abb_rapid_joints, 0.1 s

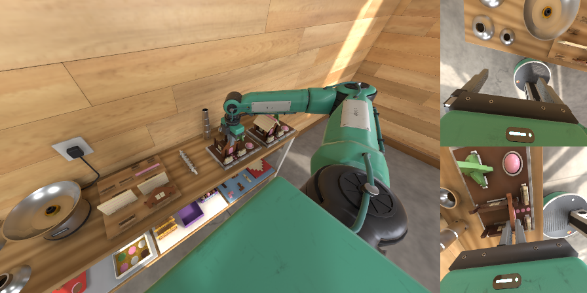R joints 93 76 -103 115 -93 81 -47, 486 -420 102, 0 0 -100, -100 6 0, 8. L joints 105 73 -81 119 -74 108 -131, 450 373 315, 0 0 -100, 0 -100 0, 110. Torso joints 608. Base. Camera 117 -51 601, 54 -44 -71, -63 -78 0
T_ROB_R: MoveAbsJ [93.4,75.9,-102.8,114.7,-93.4,81.0,-47.3], vmax, fine, tool0;
T_ROB_R: g_MoveTo 7.5;
T_ROB_L: MoveAbsJ [104.9,72.7,-81.1,119.0,-74.3,107.8,-130.8], vmax, fine, tool0;
T_ROB_L: g_MoveTo 110.0;
Set_torso [608.0];
Set_base [0.0,0.0,0.0];

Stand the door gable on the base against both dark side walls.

T_ROB_R: MoveAbsJ [93.1,75.7,-102.9,114.5,-93.6,80.7,-47.3], vmax, fine, tool0;
T_ROB_R: g_MoveTo 20.5;
Set_base [0.0,0.1,0.0];
